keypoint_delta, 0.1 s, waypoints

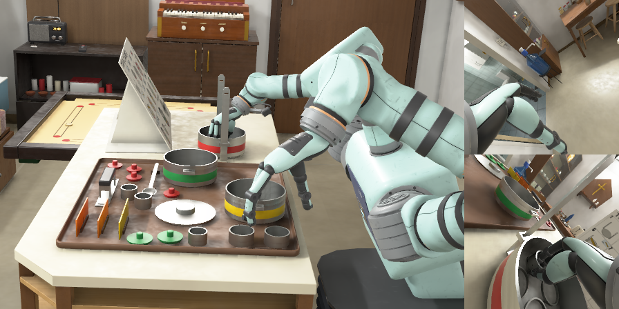R -10 608 1850, -15 99 -8, -89 -17 -43, 0, tips 13 32 104, 21 44 105, 5 44 105. L 82 372 854, 0 100 0, 86 0 52, 81, tips 13 10 103, 18 -89 104, 3 -90 105. Base. Camera 640, 2 33 95, 100 -5 0

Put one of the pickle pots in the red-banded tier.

R494499498516501506508503502t502515494i498494497m499494496 L500500500501499500500500502 B500500500
